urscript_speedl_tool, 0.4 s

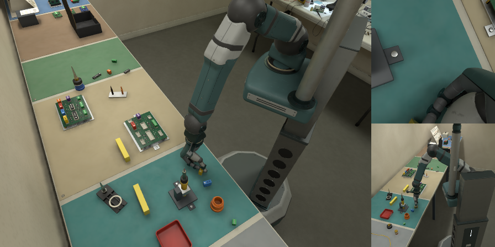R 59 838 507, 51 80 -33, -67 60 44, 9, tips 18 14 125, 20 37 110, 6 40 64. Base. Camera 849, 1 75 66, 100 -1 0

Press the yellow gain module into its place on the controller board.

speedl(in_tool([-0.016, -0.007, 0.005, 0.00, 0.66, 0.86]), a=5)
rq_move(255)
set_thumb([0.000, 0.000, 0.000])
set_index([0.000, 0.000, 0.000])
set_middle([0.000, 0.000, 0.000])
set_base([0.000, 0.000, 0.000])
